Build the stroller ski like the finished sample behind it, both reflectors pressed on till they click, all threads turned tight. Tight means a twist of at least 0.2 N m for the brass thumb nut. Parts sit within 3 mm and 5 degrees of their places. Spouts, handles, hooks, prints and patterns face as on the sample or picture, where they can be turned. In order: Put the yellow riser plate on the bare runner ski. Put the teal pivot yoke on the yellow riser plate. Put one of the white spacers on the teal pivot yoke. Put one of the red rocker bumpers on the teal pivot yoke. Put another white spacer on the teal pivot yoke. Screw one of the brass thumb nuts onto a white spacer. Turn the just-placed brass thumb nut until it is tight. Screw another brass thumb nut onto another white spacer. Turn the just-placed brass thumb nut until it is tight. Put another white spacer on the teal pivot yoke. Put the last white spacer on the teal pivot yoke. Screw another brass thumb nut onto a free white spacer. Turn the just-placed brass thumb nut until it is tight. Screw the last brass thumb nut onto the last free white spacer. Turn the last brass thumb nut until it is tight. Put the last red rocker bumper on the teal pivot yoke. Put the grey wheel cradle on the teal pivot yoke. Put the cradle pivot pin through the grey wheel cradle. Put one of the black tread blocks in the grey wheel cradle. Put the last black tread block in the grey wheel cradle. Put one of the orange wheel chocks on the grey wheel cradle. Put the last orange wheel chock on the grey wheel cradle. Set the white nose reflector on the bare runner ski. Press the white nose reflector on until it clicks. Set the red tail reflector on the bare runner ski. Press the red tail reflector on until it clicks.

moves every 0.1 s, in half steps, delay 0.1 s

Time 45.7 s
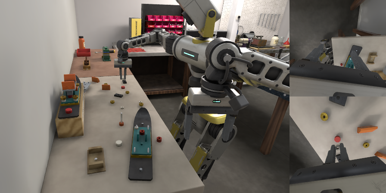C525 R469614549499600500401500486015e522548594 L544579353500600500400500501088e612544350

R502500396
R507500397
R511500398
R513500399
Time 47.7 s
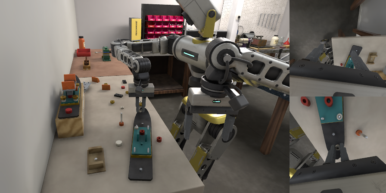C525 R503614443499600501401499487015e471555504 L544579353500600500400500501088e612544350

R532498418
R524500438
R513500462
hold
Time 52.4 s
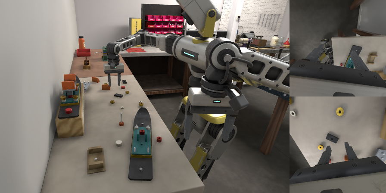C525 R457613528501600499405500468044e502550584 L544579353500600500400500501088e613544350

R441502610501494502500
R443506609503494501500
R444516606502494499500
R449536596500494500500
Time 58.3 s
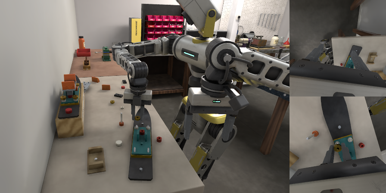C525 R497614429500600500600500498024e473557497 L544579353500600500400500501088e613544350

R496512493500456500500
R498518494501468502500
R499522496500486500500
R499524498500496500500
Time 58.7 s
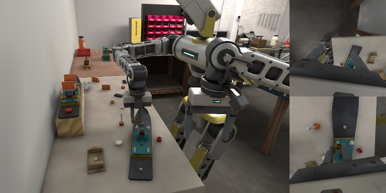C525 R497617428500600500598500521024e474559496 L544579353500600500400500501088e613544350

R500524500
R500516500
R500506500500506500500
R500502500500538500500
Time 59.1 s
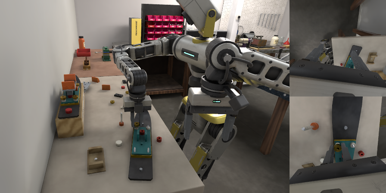C525 R497620428500600500598500520024e474560496 L544579353500600500400500501088e613544350

R500502500500574500500e500502500
R500502500500600500500
R500502500500616500500
R500502500500622500500
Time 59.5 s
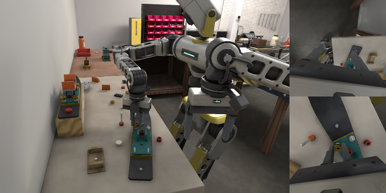C525 R497620428500600501589500454024e474562496 L544579353500600500400500501088e613544350

R500502500500622500500
R498502501500622500500e501512504
R498502501500622500500
R498502501500622500500
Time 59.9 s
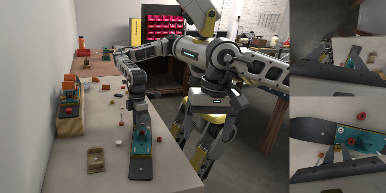C525 R497620428501600500519500402024e474565496 L544579353500600500400500501088e613544350

R498502501500622500500
R498502501500622500500
R498502501500622500500e503512501
R500502500500622500500
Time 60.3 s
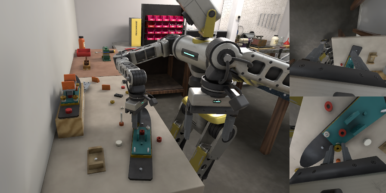C525 R497620428501600500435500424024e475568497 L544579353500600500400500501088e613544350

R500502500500622500500
R500502500500622500500
R501502502500622500500
R501502502500622500500
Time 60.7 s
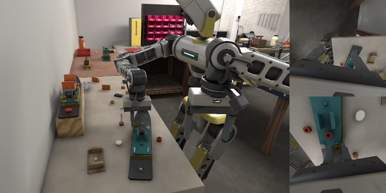C525 R497620428500600499400500504024e477573497 L544579353500600500400500501088e612544350

R501502502500622500500
R500500500500622500500e508518498
R500500500500622500500
R500500500500622500500e502502499
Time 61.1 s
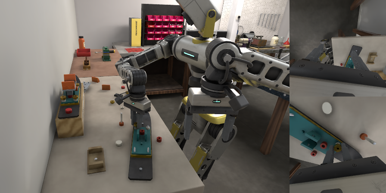C525 R497621428500600500441500581024e478577497 L544579353500600500400500501088e612544350

R500500500500620500500
R500500500500620500500e499496498
R502500499500622500500e499498498
R502500499500622500500
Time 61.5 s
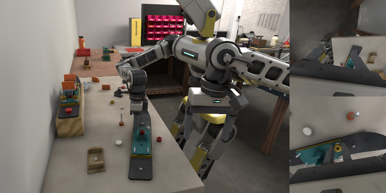C525 R497621428500600500526500597024e478577497 L544579353500600500400500501088e613544350

R502500499500614500500
R500500500500582500500e508514498
R500500500500546500500
R500500500500520500500
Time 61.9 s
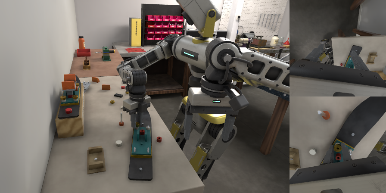C525 R497621428500600500577500564024e480580496 L544579353500600500400500501088e613544350

hold
hold
R500500500500500500510
hold
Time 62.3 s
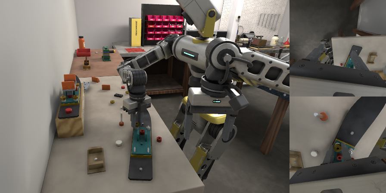C525 R497621428500600500579500562034e480581496 L544579353500600500400500501088e613544350

hold
hold
R500500500500492500500
R500500500500450500500
R500500500500404500500
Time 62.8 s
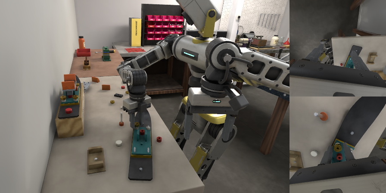C525 R497621428500600500575500567034e480580496 L544579353500600500400500501088e613544350

R500500500500382500500
R500500500500378500500e486470502
R499500498500378500500
R500500500500380500500
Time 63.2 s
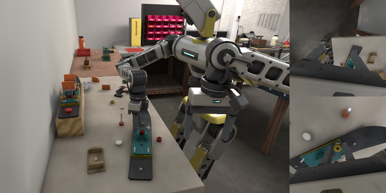C525 R497621428499600500498500600034e477574497 L544579353500600500400500501088e613544350

R500500500502380499500
R500500500500378500500
R500500500500378500500
R500500500500378500500e492478502
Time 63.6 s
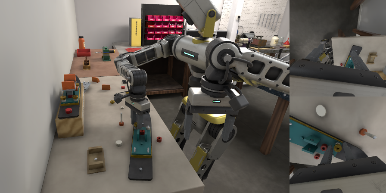C525 R497621428500600499421500561034e476570497 L544579353500600500400500501088e613544350

R500500500500378500500
R500500500500378500500
R500500500500380500500
R500500500500380500500
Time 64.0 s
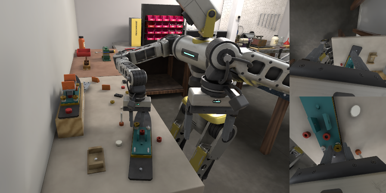C525 R497621428500600499403500476034e475567497 L544579353500600500400500501088e613544350

R500500500500378500500e496476495
R500498500500378500500
R500500500500378500500
R500500500500378500500
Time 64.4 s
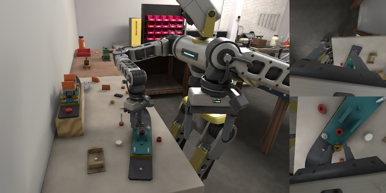C525 R497621428501600500458500409034e474563497 L544579353500600500400500501088e613544350

R500500500500378500500
R500500500500382500500
R500500500500404500500
R500500500500432500466
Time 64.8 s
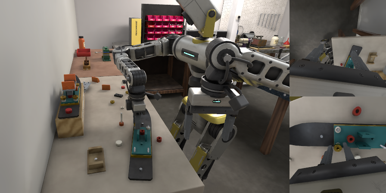C525 R497621428501600500542500409034e474561496 L544579353500600500400500501088e613544350

R500500500500464500500
hold
hold
R500500500498508501500
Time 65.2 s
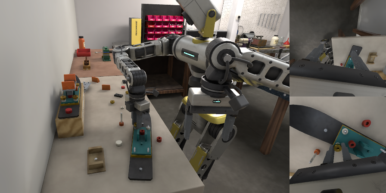C525 R497621428501600501562500421024e474561496 L544579353500600500400500501088e613544350

R500500500498550501500e499498503
R500500500500596500500
R500500500500618500500
R500500500500622500500
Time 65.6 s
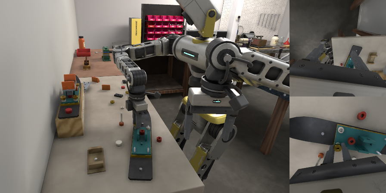C525 R497621428500600500520500402024e474562496 L544579353500600500400500501088e613544350

R500500500500622500500e501508502
R500500500500622500500
R500500500500620500500
R499500498500620500500
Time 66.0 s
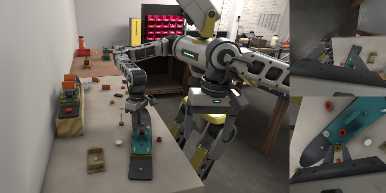C525 R497621428500600500435500424024e474564497 L544579353500600500400500501088e612544350

R499500498500622500500
R500500500500622500500
R500500500500622500500e503512501
R500500500500622500500
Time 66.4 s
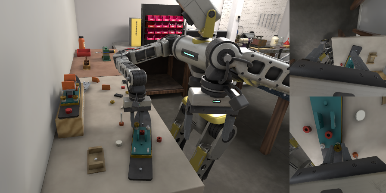C525 R497621428500600500400500503024e475568497 L544579353500600500400500501088e612544350

R500500500500622500500
R500500500500622500500
R500500500500622500500
R500500500500622500500
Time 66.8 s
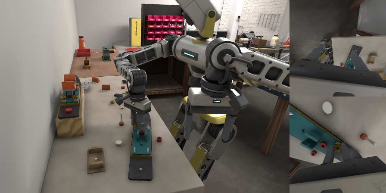C525 R497621428500600500440500580024e477573497 L544579353500600500400500501088e612544350

R500500500500622500500e506516500
R500500500500622500500
R500500500500622500500
R501502502500616500500
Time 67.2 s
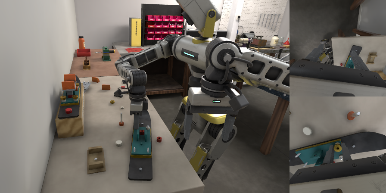C525 R497621428500600500526500597024e478577497 L544579353500600500400500501088e612544350

R501502502500594500500
R501502502500568500500
R500502500500538500500
hold
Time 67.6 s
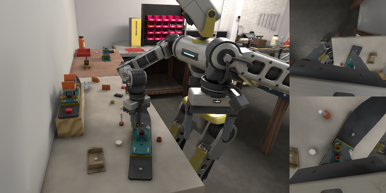C525 R497621428500600500577500563024e480581496 L544579353500600500400500501088e612544350

hold
R500502500500500500510
hold
hold
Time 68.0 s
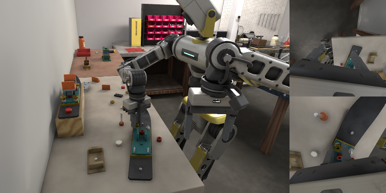C525 R497621428500600500579500561034e480581496 L544579353500600500400500501088e613544350

hold
R500498500500490500500
R500498500500450500500e491480499
R500500500500406500500
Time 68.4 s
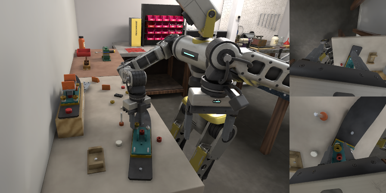C525 R497621428500600500574500567034e480580496 L544579353500600500400500501088e613544350

R500500500500384500500
R500500500500378500500
R500500500500378500500
R500498500500378500500e488470502
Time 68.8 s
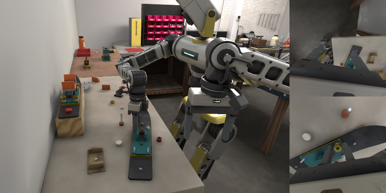C525 R497621428500600500499500600034e477575497 L544579353500600500400500501088e613544350

R500500500500378500500
R500500500500378500500
R500500500500378500500
R500498500500380500500
